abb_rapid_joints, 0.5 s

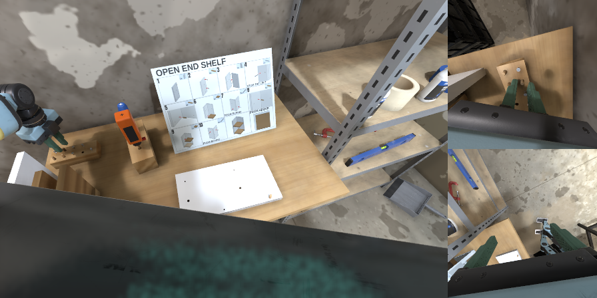R joints 105 80 -83 115 -84 102 -70, 359 -426 320, 0 -1 -100, -96 -27 1, 110. L joints 62 61 -61 49 79 -77 75, 441 639 65, -2 0 -100, 100 1 -2, 21. Torso joints 510. Base. Head 9 53. Camera 96 11 627, 59 9 -80, 15 -99 0
T_ROB_R: MoveAbsJ [105.5,79.9,-83.2,114.7,-83.9,101.7,-70.2], vmax, fine, tool0;
T_ROB_R: g_MoveTo 110.0;
T_ROB_L: MoveAbsJ [62.3,61.1,-61.0,48.9,79.4,-76.5,75.1], vmax, fine, tool0;
T_ROB_L: g_MoveTo 21.1;
Set_torso [510.3];
Set_base [0.0,0.0,0.0];
Set_head [8.5,53.2];

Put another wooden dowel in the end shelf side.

T_ROB_L: MoveAbsJ [61.4,59.9,-60.9,47.0,79.4,-75.1,74.3], vmax, fine, tool0;
